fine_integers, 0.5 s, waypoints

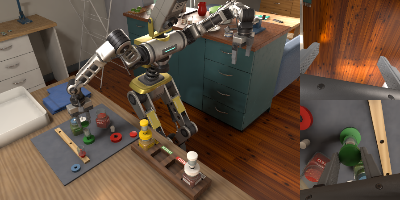R 99 -589 128, 0 0 -100, -8 -100 0, 38. L 475 141 331, 0 0 -100, 0 100 0, 110. Base. Camera 1089 -933 894, -66 51 -56, 65 76 -8
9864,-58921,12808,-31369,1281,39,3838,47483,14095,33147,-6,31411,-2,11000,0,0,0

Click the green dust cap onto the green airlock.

9986,-58948,10846,-31369,1285,38,2847,47483,14092,33147,-6,31412,-4,11000,-18,-3,0
